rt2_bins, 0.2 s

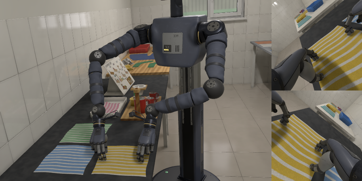R 602 -158 18, -3 8 -100, 87 48 1, 54, tips 14 12 125, 24 82 125, 6 81 126, -10 40 66, -21 39 59. L 526 24 19, 3 -9 -100, -96 -29 -1, 54, tips 14 -12 124, 24 -82 125, 7 -81 125, -10 -40 66, -21 -39 59. Base. Camera 1423 658 706, -77 -55 -31, -56 83 -8

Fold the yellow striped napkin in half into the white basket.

0 128 128 125 128 128 128 111 128 128 128 128 128 128 128 128 128 128 128 128 128 128 128 128 128 125 128 128 128 111 128 128 128 128 128 128 128 128 128 128 128 128 128 128 128 128 128 128
